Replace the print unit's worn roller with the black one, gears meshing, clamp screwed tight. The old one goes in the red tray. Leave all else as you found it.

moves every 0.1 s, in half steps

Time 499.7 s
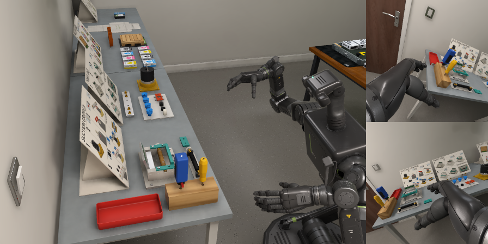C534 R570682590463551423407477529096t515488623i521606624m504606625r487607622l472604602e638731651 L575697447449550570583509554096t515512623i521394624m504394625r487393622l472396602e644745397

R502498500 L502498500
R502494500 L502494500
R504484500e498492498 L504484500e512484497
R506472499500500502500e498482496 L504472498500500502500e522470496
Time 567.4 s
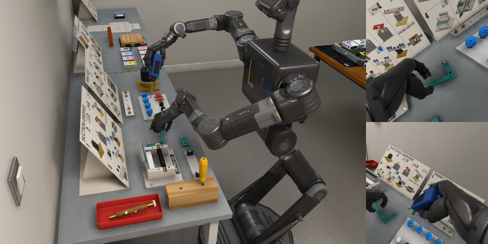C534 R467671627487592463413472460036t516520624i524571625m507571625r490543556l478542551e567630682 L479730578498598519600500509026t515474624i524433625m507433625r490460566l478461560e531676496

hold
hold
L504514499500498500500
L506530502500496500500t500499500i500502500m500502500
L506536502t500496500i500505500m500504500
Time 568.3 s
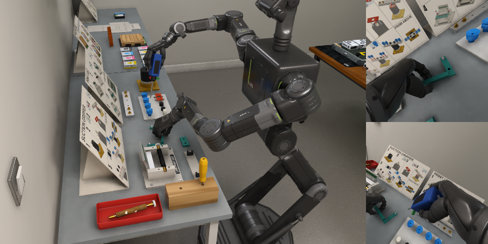C534 R467671627487592463413472460036t516520624i524571625m507571625r490543556l478542551e567630682 L479737578498598519599500510017t515470624i524439625m507438625r490460566l478461560e533679497

L501498498t500497500i500505500m500505500
Lt500497500i500505500m500505500
Lt500501500i500505500m500499500
Lt500498499i500501499m499501499
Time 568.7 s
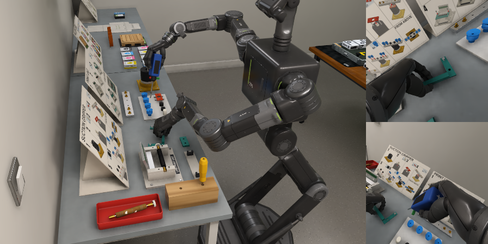C534 R467671627487592463413472460036t516520624i524571625m507571625r490543556l478542551e567630682 L479737578498598519599500511011t515469624i524444626m507443626r490460566l478461560e533679497

Lt500493498i499502498m499503498r500500499l501500499
Lt501488497i499504498m499506498r500500497l501500497
L501490498t501488497
L501478498r500500497l501500497
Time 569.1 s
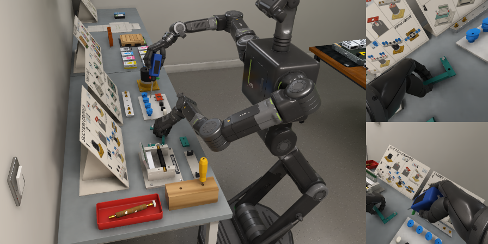C534 R467671627487592463413472460036t516520624i524571625m507571625r490543556l478542551e567630682 L479737578498598519599500511009t515468624i524444625m506443625r490460564l479461557e533679497

L501458498i499505498r500500497l501500497
L501436498i498506498m500506497r500500497e485472496
L501412498r500500497l500500498e479460493
L501392496r500500497l500500498e475452492
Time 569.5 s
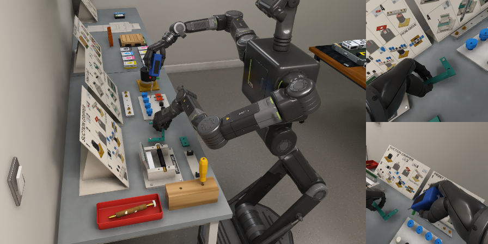C534 R467671627487592463413472460036t516520624i524571625m507571625r490543556l478542551e567630682 L479725578498598519599500511009t515467624i523444626m506443625r491460560l479461554e531674496

L507398475500496500500e479460476
L514420439500492500500r499499498l500499498e489474448
L520454408499488502500e500490421
L522484390501488502500e511504408
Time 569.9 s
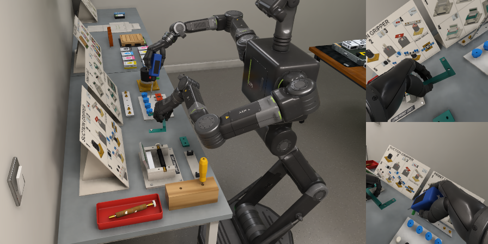C534 R467671627487592463413472460036t516520624i524571625m507571625r490543556l478542551e567630682 L481709569496598519599501515009t515467624i523444626m506443625r490460558l479460552e528669486

L524500382501486502500r500499499l500499499e523512403
L525506380499486502500e531512403
L525508380499484502500e535506406
L525510380499484502500r500498499l500499499e541504405
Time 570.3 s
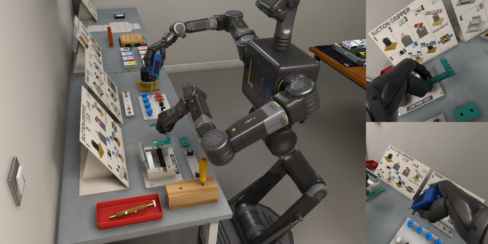C534 R467671627487592463413472460036t516520624i524571625m507571625r490543556l478542551e567630682 L486710546492598519597503525009t515467624i523444626m506443625r490459557l478459551e534671466

L523512386499486502500e545504413
L522516398499488502500e547504423
L516526423499490502500
L509534459
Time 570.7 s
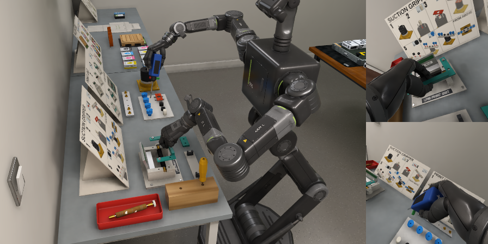C534 R467671627487592463413472460036t516520624i524571625m507571625r490543556l478542551e567630682 L489714526489598518594505533009t515467624i523444626m506443625r490457556l478458551e543672450

L504530485
L503516497
hold
hold
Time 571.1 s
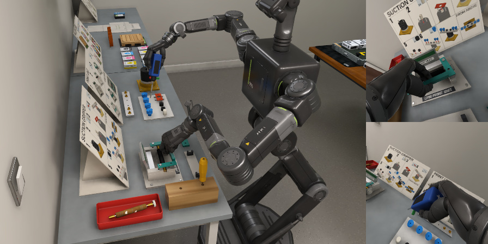C534 R467671627487592463413472460036t516520624i524571625m507571625r490543556l478542551e567630682 L490718524489598518594505534009t515467624i523444626m506443625r490457556l478458551e545674448

hold
L499502496500504500500
L495504497499508502500
L495506497499508502500
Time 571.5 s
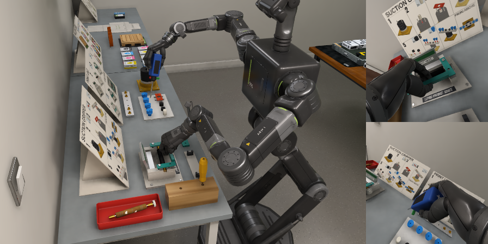C534 R467671627487592463413472460036t516520624i524571625m507571625r490543556l478542551e567630682 L489719524489598518595505531009t515467624i523444626m506443625r490457556l478458551e545673448

L497506497499506502500
L499508496
L501510498t500490497
L502510499
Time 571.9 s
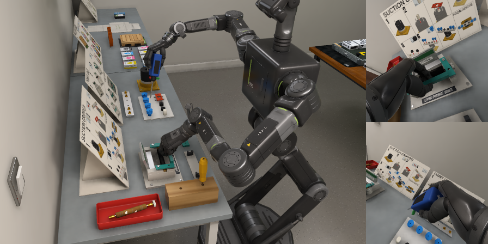C534 R467671627487592463413472460036t516520624i524571625m507571625r490543556l478542551e567630682 L489721524489598518596506529009t515467624i523444625m506444625r490457556l478458551e546674447

L502510499t500492498i500504498m500504498
L501508498t500497499i500501499m500501499
Lt500501500i500499500m500499500
Lt500501500i499499500m500499500
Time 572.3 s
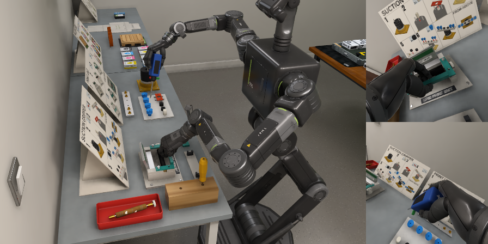C534 R467671627487592463413472460036t516520624i524571625m507571625r490543556l478542551e567630682 L489722524489598518596506529012t515469624i523443625m506442625r490457556l478458551e547675448

Lt500502500i500498500m500498500
Lt500502500i500497500m500497500
Lt500505500i500493500m500493500r500501502l500501501
Lt500505500i500491500m500492500r500503503l501503503
Lt500503500r500502506l500501504
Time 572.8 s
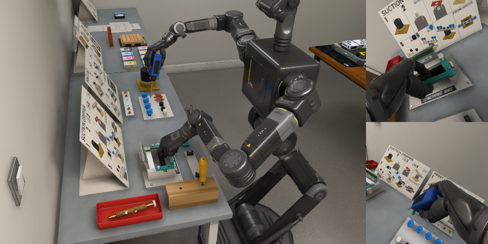C534 R467671627487592463413472460036t516520624i524571625m507571625r490543556l478542551e567630682 L489722524489598518596506529023t515473624i523436625m506436625r490459558l478460552e547675448

Lr500501504l500501503
R504496485 Lt500499500r500500503l500500505
R508496461502502499500 Lr500500502l501501504
R512494431507506496500 Lr500500502l501500504
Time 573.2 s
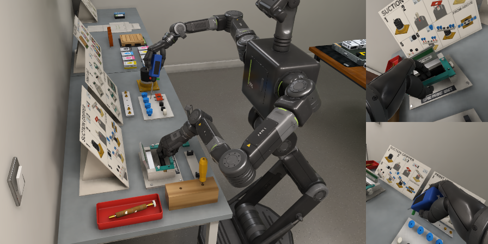C534 R468671624487592464412472461036t516520624i524571625m507571625r490543556l478542551e566630682 L489722524489598518596506529026t515474624i523432625m506433625r490460562l478461557e547675448

R515494403510508494500 Lr500500502
R517494387510508494500 L501486496t500506500i500494500m500494500r500500502l500500501
R518494383510508494500 L501462496t500512500i500488500m500488500r500500502e491480496
R516492382512508495500 L503440488507500504500t500517500i500484500m500484500e499474479
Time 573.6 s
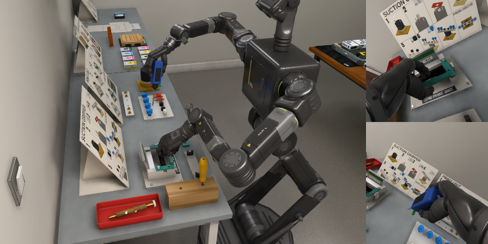C534 R471671604489595471410479463036t516520624i524571625m507571625r490543556l478542551e555633680 L489719523489598518596506529037t515479624i523427625m506427625r490460565l479461559e546673447

R516492384512508495500 L509430473520496509500t500518500i500483500m500483500e524476455
R518492383510508494500 L515438458532494512500t500514500i500487500m500486500
R518490381510508494500t503539485i498480494e378532435 L518448453536492513500
R521494379510508494500 L519460451538492514500
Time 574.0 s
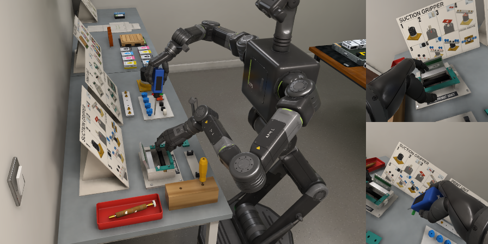C534 R474670581492597479407485467036t516520624i525571625m507571625r490543556l478542551e533641671 L491707517481592534594507534074t515497624i523409625m506408625r490460566l479461559e555670436

R518494383512508495500 L518464453538492514500
R520494383512508495500 L516464455538494514500
R517494385512508495500 L514462460538494514500
R519494385510508492500e408496362 L512460468538492514500
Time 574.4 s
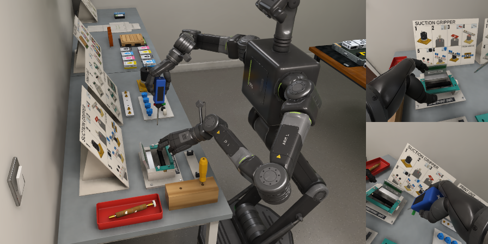C534 R477670559494599487405491471036t516520624i525571625m507571625r490543556l478542551e509644649 L493699510471578555592506540076t515499624i523408625m506408625r490460566l479461559e571670425

R520494383510508492500e421486358 L508458475538492514500
R519494385510508494500e438484358 L505456487537492516500
R518494391509506496500e454484366 L501454498537492516500
R515494409509506496500 L496450509538492514500
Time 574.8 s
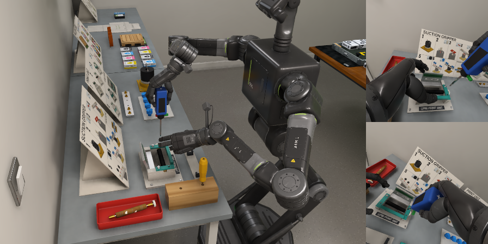C534 R480669536499600494403497476036t516520624i525571625m507571625r490543556l478542551e496642621 L493690507460558571588504546076t515499624i523408625m506407625r490460566l479461559e581670421

R513494433507504498500 L491448518538492514500
R510496461 L485458533534494513500
R506496485500500500500 L477474550526494511500e472548536
L469492556516496508500
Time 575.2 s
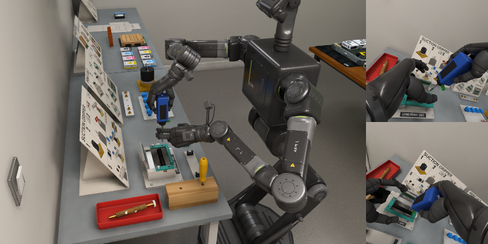C534 R482669526500600498402499478036t516520624i525571625m507571625r490543556l478542551e494640609 L490682512453537580586500551076t515499624i523408625m506407625r490460566l479461559e580677426

Rt505539485i497481494 L467506556507498504500
L468512537
L471506517
L473500499
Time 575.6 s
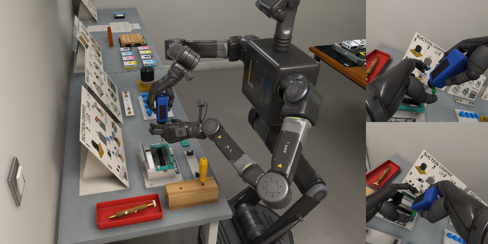C534 R482669526500600498402499478036t516520624i525571625m507571625r490543556l478542551e494641609 L483683520451534581586500552076t515499624i523408625m506407625r490460566l479461559e573683433

L477498494
L481498493
hold
R501496502 L498498501
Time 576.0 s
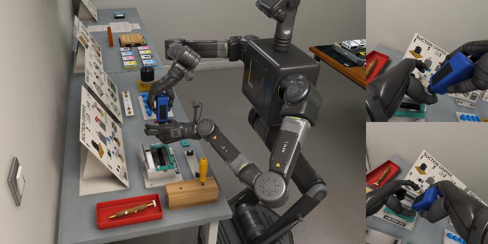C534 R482669526500600497402499478036t517520624i525571625m507571625r490543556l478542551e494641609 L479683519452534581586500551078t515501624i523408625m506407625r490460566l479461559e572683433

Lt501496501
hold
L504496501t501495501
L524494502t501494501
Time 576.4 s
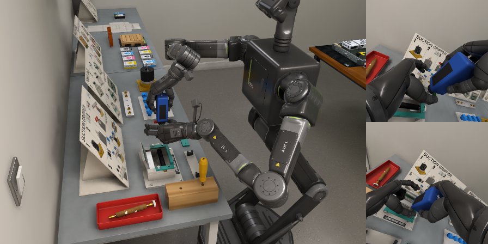C534 R482669526499600497402499478036t517520624i525571625m507571625r490543556l478542551e494641609 L479683519452534581586500551078t515501624i523408625m506407625r490460566l479461559e571683433

L546490497e525496484
L560480468498500499500e548470457
R502496499 L557470432494502500500t500501499e565438434
R499500481500492500500 L546472411482504497500t499503499e567410424
